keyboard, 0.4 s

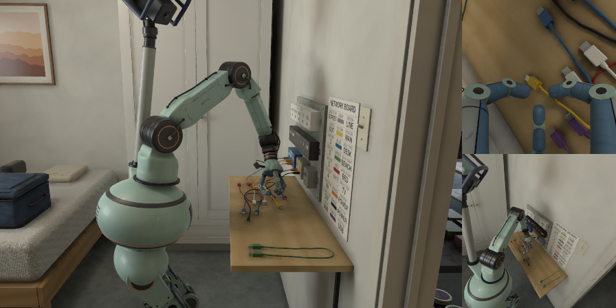R 188 496 1377, 7 82 -56, -13 57 81, 28, tips 0 -22 133, 19 12 132, -19 11 133. Base. Camera 1344, 0 23 97, 100 -1 0

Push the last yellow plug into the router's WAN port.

> d10 f7 s1 e1 x1
